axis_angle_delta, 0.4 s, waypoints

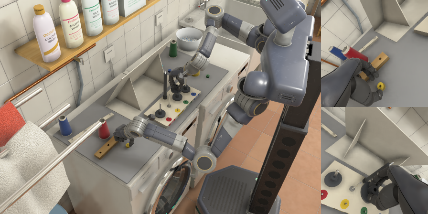R 461 -25 156, 0 -1 -100, 94 -33 1, 14, tips 15 32 124, 24 61 125, 6 62 125, -10 42 56, -22 41 51. L 583 312 46, 0 -1 -100, -91 41 0, 30, tips 15 -24 124, 24 -69 125, 7 -70 126, -10 -40 66, -21 -39 59. Base. Camera 68 1162 1229, 27 -66 -70, -93 -38 0

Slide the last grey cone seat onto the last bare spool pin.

right position: 2.6 2.1 -0.8; rotation: 0.08 0.01 -1.00 3.6; gripper: 0.0; thumb: 0.1 1.3 -0.4; index: -0.1 -0.6 -0.2; middle: 0.0 -0.8 -0.3; ring: 0.0 0.0 0.0; little: 0.0 0.0 0.1
left position: 0.0 0.0 0.0; gripper: 3.0; thumb: 0.0 0.0 0.0; index: 0.0 0.0 0.0; middle: 0.0 0.0 0.0; ring: 0.0 0.0 0.0; little: 0.0 0.0 0.0
base: 0.0 0.0 0.0
